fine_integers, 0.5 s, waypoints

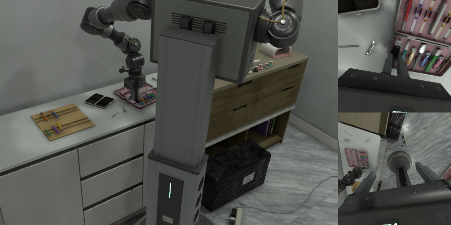R 457 14 1272, 0 0 -100, 0 -100 0, 110. L 320 430 817, 0 -1 -100, 93 -36 0, 14. Base. Camera -1187 -377 1828, 78 31 -54, 41 -91 6
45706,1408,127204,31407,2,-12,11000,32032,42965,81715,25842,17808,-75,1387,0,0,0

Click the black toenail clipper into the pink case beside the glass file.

45643,1444,127255,31409,0,-12,11000,32509,42738,81021,25842,17799,-40,0,12,7,-3
